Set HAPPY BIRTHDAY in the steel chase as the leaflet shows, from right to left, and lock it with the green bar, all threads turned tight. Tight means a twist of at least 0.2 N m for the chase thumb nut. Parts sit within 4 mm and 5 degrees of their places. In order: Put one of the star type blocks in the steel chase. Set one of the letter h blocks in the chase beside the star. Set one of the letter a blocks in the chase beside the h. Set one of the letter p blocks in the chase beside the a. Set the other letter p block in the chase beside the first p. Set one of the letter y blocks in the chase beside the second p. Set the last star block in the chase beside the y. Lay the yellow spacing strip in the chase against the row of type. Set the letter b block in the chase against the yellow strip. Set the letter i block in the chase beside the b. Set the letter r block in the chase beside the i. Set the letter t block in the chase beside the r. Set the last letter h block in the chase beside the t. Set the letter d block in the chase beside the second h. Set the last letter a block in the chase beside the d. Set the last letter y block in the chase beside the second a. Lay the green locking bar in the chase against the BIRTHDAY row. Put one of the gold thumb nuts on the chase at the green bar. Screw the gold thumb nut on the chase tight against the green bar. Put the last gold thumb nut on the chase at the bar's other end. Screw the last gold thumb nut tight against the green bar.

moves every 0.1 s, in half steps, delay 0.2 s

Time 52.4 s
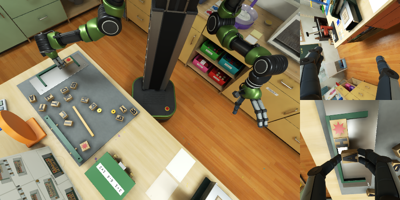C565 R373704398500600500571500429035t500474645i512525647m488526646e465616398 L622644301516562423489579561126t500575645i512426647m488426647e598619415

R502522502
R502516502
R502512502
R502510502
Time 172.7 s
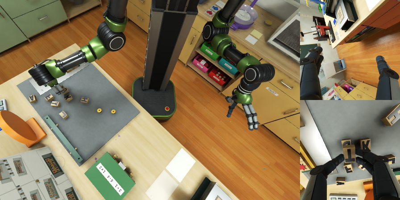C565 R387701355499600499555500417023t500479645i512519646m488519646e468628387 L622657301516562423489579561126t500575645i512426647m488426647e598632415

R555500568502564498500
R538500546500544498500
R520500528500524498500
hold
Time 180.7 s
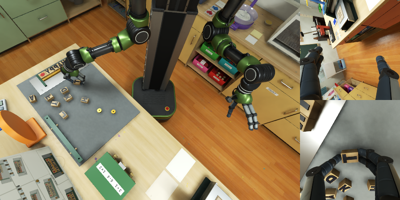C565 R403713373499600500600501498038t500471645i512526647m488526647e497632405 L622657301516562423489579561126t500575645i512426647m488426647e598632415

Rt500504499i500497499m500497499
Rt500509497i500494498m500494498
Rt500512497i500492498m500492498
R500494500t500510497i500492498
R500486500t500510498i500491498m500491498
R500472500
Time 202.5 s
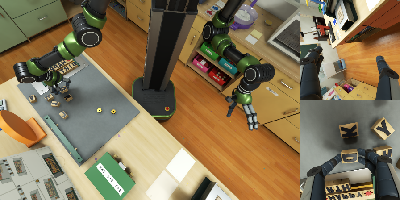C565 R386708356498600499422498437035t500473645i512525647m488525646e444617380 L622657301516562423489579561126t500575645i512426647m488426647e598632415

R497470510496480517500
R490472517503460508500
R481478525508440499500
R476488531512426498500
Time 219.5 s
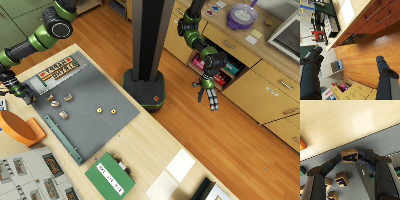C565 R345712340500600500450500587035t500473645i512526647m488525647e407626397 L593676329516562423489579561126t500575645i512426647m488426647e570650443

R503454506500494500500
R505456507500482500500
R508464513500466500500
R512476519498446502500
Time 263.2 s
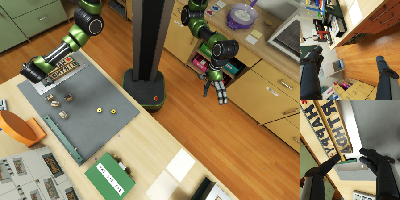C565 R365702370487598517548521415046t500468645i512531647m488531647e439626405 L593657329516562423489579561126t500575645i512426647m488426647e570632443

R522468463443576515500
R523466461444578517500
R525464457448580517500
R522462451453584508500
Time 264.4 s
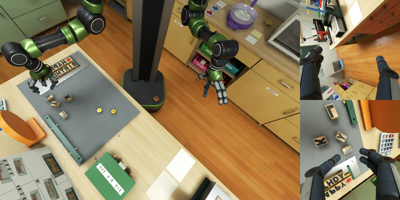C565 R376686343472592473417463458046t500468645i512531647m488531647e441628410 L593657329516562423489579561126t500575645i512426647m488426647e570632443

R511488460524564455500
R508490469527550460500
R505490479524536469500
R505492489516520482500
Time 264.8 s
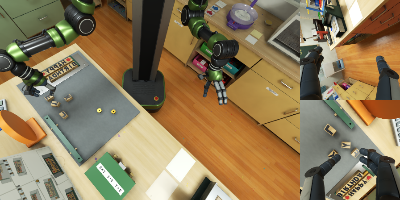C565 R379684335490599490401489497046t500468645i512531647m488531647e431622401 L593657329516562423489579561126t500575645i512426647m488426647e570632443

hold
hold
hold
hold
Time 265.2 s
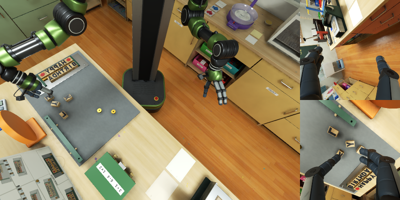C565 R380683333500600500400500508046t500468645i512531647m488531647e424617394 L593657329516562423489579561126t500575645i512426647m488426647e570632443

R502500502
R500508502e500510500 L502510502e500510498
R502524502e500526500 L502526502e500526498
R502542502e500542500 L502544504e500542500
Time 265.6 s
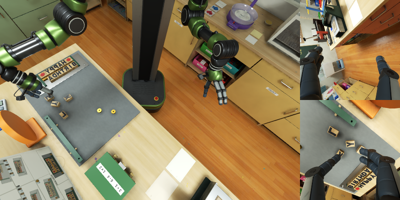C565 R380683333500600500400500508046t500468645i512531647m488531647e424617394 L593657329516562423489579561126t500575645i512426647m488426647e570632443

R502558502e498550498 L500558502e500550502
R502560502e498552498 L500562502e500552502
R500558502e498550498 L502560502e500552500
R500550502e500550500 L502552502e500552500
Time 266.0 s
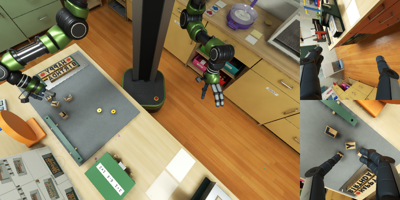C565 R380690333500600500400500508046t500468645i512531647m488531647e424623394 L593663329516562423489579561126t500575645i512426647m488426647e570637443

R500544502e500552500 L502546502e500552498
R502532502e500550502 L502534502e501550494
hold
R502504502
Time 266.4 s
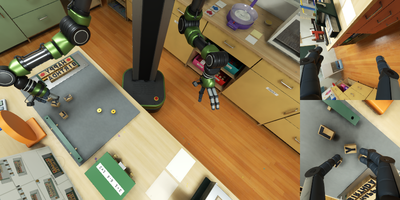C565 R380700333500600500400500508046t500468645i512531647m488531647e424631394 L593674329516562423489579561126t500575645i512426647m488426647e570646443

R502498502500502500500
hold
hold
hold
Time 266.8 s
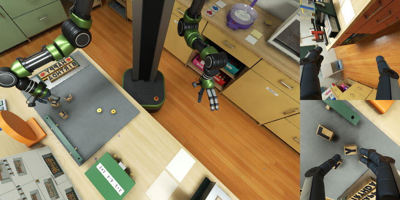C565 R380702333500600500400500509046t500468645i512531647m488531647e424636394 L593676329516562423489579561126t500575645i512426647m488426647e570650443

R502512502
R502524502500498500500
R502534502
R500536502
R500534502
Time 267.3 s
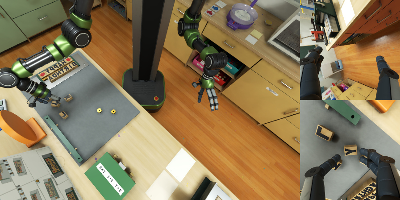C565 R380704333500600500400500509046t500468645i512531647m488531647e424635394 L593676329516562423489579561126t500575645i512426647m488426647e570650443

R500530502
R502522502
R502514502
R502506502
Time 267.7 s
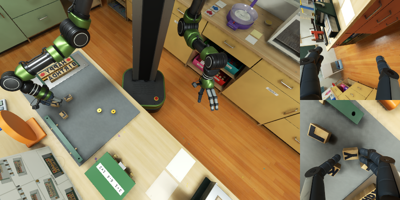C565 R380710333500600500400500508046t500468645i512531647m488531647e423634393 L593676329516562423489579561126t500575645i512426647m488426647e570650443

hold
hold
hold
Rt500505500i500494500m500495500
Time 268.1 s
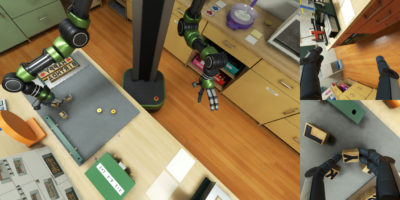C565 R380712333500600500400500508046t500468645i512531647m488531647e423634392 L593676329516562423489579561126t500575645i512426647m488426647e570650443

hold
Rt500505500i500494500m500495500
Rt500505500i500494500m500495500
Rt500501500i500498499m500499500
Rt500505498i500496498m500497499
Rt500509497i500493497m500494498
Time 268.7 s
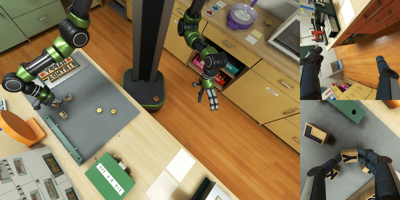C565 R380712333500600500400500508037t500472646i512526647m488526647e423634392 L593676329516562423489579561126t500575645i512426647m488426647e570650443

Rt500511497i500491498m500492498
R502494502
R502484502m500492498
R502472502i500491498
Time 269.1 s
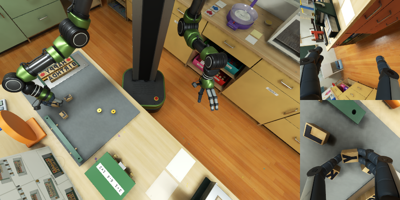C565 R380712333500600500400500508035t500473645i512526646m488526646e423634392 L593676329516562423489579561126t500575645i512426647m488426647e570650443

R502460502
R501458504496498502500
R501464506489496509500
R500468512478488521500
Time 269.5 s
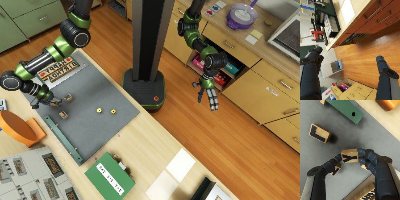C565 R380708333500600500400500508035t500474645i512526647m488526646e424635393 L593676329516562423489579561126t500575645i512426647m488426647e570650443

R499468520470474532500
R494470529465456545500
R490478535468442552500
R487488540483430555500
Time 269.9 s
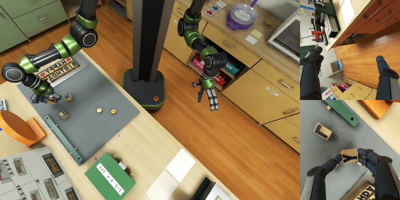C565 R379702335487598486401487499035t500474645i512526647m488526646e430640400 L593676329516562423489579561126t500575645i512426647m488426647e570650443

R481494543502422548500
R477498543520416544500
R476500545531414538500
R476500545537414536500
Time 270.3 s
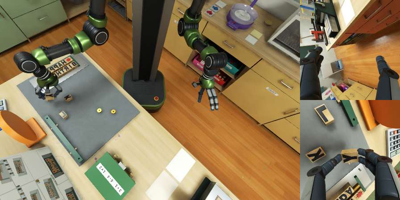C565 R375700341469589467418458462035t500474645i512526647m488526646e441647411 L593676329516562423489579561126t500575645i512426647m488426647e570650443

R476498547539414533500
R476496545542414529500
R476496545543414523500
R475500543546416514500
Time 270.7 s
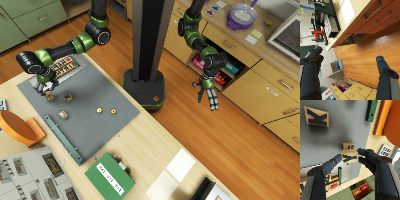C565 R371700349467589468459456420035t500474645i512526647m488526646e444647412 L593676329516562423489579561126t500575645i512426647m488426647e570650443

R475504543549416502500
R473506540549416492500
R473506540550416482500
R475504538543418476500
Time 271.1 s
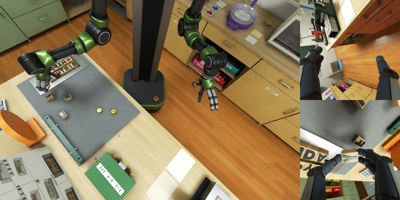C565 R366700357475594478508479402035t500474645i512526647m488526646e444648412 L593676329516562423489579561126t500575645i512426647m488426647e570650443

R477504537537422473500
R480502533525430477500
R486502530516440486500
R491500523507458495500
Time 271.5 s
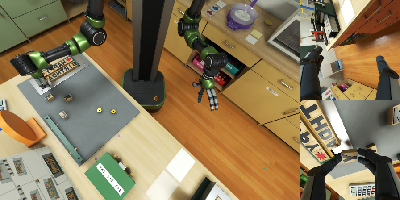C565 R362702363495600495553499415035t500474645i512526647m488526646e439646409 L593676329516562423489579561126t500575645i512426647m488426647e570650443

R496500515502476500500
hold
hold
hold
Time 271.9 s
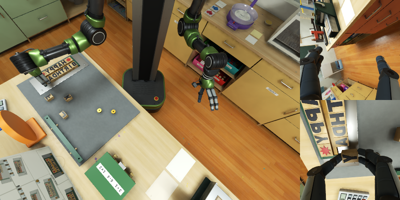C565 R360702367500600500571500430035t500474645i512526647m488526646e439646410 L593676329516562423489579561126t500575645i512426647m488426647e570650443

R504508501498504502500
R506514503
R506520503498504502500
R504520503
R502518502
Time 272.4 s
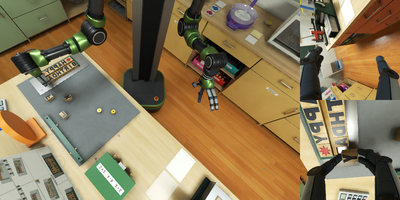C565 R361703367499600499571500429035t500474645i512526647m488526646e439646410 L593676329516562423489579561126t500575645i512426647m488426647e570650443

R502512502
R502508504
R504504503
R504508503
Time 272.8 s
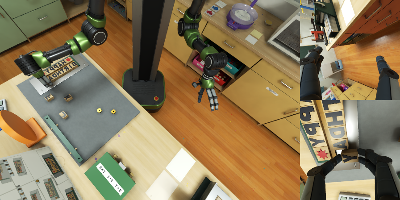C565 R361707367499600499570500429035t500474645i512526647m488526646e440646411 L593676329516562423489579561126t500575645i512426647m488426647e570650443

R502510504
R500514502
R500514502
R500514502
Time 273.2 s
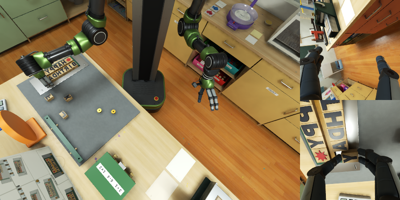C565 R361708367499600499570500429035t500474645i512526647m488526646e440646411 L593676329516562423489579561126t500575645i512426647m488426647e570650443

R502510502
hold
hold
hold
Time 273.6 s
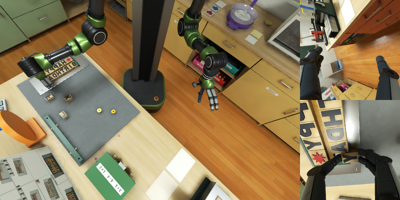C565 R361711367499600499570500429035t500474645i512526647m488526646e440646411 L593676329516562423489579561126t500575645i512426647m488426647e570650443

Rt500507498i500493498m500494498
Rt500502500i500498500m500498500
Rt500499500i500501500m500501500
Rt500498500i500502500m500502500
Rt500497500i500504500m500504500
hold
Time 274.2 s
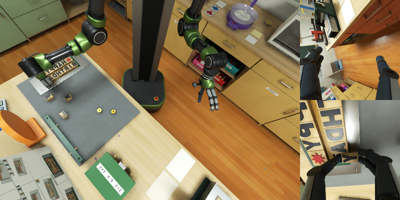C565 R361711367499600499570500429038t500472645i512527647m488527647e440646411 L593676329516562423489579561126t500575645i512426647m488426647e570650443

Ri500503500
Rt500498500
R500498500502500502500
R500496500509500509500
R502494500520498518500
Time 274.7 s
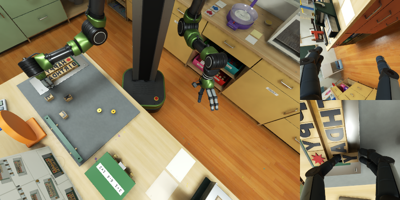C565 R361711367499600499570500429044t500469645i512530647m488530646e440646411 L593676329516562423489579561126t500575645i512426647m488426647e570650443

R502492500527498525500
R500490502530498526500
R495490507525498523500
R490492513516500516500
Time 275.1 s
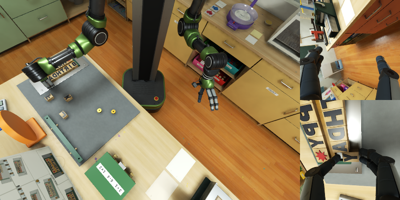C565 R361711367489599511570516430045t500468645i512531647m488530646e441646409 L593676329516562423489579561126t500575645i512426647m488426647e570650443

R486496518509500509500
R484498518
R486498516
R489498511
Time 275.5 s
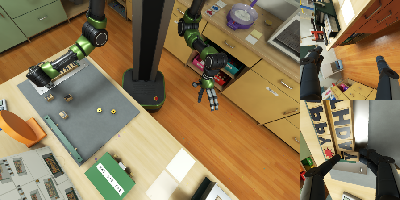C565 R359710369480596520568529433045t500468645i512531647m488530646e441646408 L593676329516562423489579561126t500575645i512426647m488426647e570650443

R495498509
hold
hold
hold
